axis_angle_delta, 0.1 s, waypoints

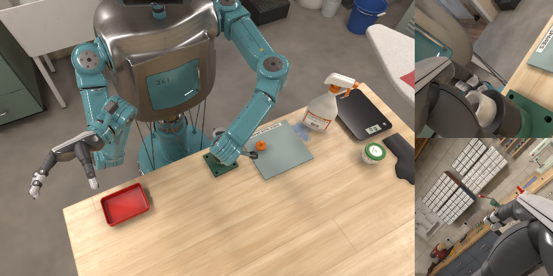R 495 -388 388, 94 -33 1, -33 -94 4, 96, tips 15 -12 123, 21 106 124, 4 106 125. L 425 37 82, -1 -1 -100, 93 -36 0, 68, tips 15 -5 124, 21 -88 126, 4 -88 125. Base. Camera 834 -241 963, -46 25 -85, 47 88 1

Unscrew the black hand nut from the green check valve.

right position: 0.0 0.0 0.0; rotation: 0.11 -0.37 0.92 0.1
left position: 0.1 0.2 0.0; rotation: 0.03 -0.03 -1.00 25.8; gripper: 6.8; thumb: 0.0 0.0 0.0; index: 0.0 0.0 0.0; middle: 0.0 0.0 0.0
base: 0.0 0.0 0.0
